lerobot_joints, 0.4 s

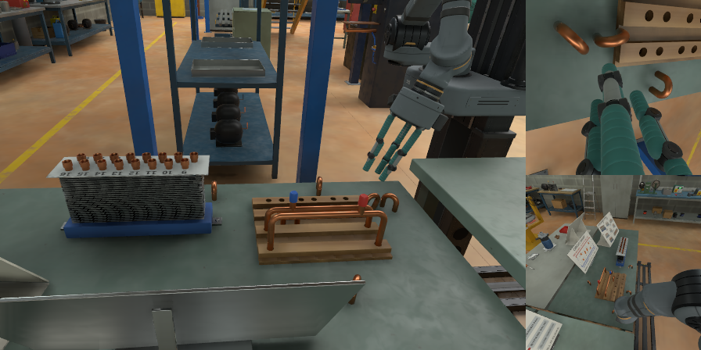R joints -3 -77 37 120 -62 31 -15, 383 339 85, 37 4 -93, 62 74 28, 36. Torso joints 756. Base. Camera 745 1053 483, -10 -86 -49, -100 9 3
{"j1.pos": -3.2, "j2.pos": -77.1, "j3.pos": 37.3, "j4.pos": 120.2, "j5.pos": -62.3, "j6.pos": 30.6, "j7.pos": -15.2, "grip.pos": 28, "t1.pos": 756.2, "forward.pos": 0.0, "left.pos": 0.0, "turn_left.pos": 0.0}

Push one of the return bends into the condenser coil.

{"j1.pos": 0.5, "j2.pos": -93.7, "j3.pos": 39.0, "j4.pos": 117.9, "j5.pos": -77.8, "j6.pos": 40.5, "j7.pos": 2.1, "grip.pos": 28, "t1.pos": 756.2, "forward.pos": 0.0, "left.pos": 0.0, "turn_left.pos": 0.0}
